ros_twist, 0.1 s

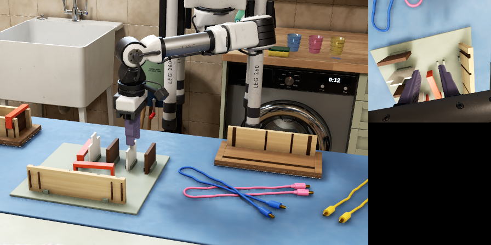R 758 -174 145, -1 1 -100, 99 -13 -1, 34. Base. Camera 1984 64 721, -92 -8 -39, -10 99 2

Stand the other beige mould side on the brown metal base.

twist: {linear: {x: 0.122, y: -0.194, z: -0.026}, angular: {x: 0.00, y: 0.00, z: 0.00}}
gripper: {position: 0.034}
cmd_vel: {linear: {x: 0.000, y: 0.000}, angular: {z: 0.00}}
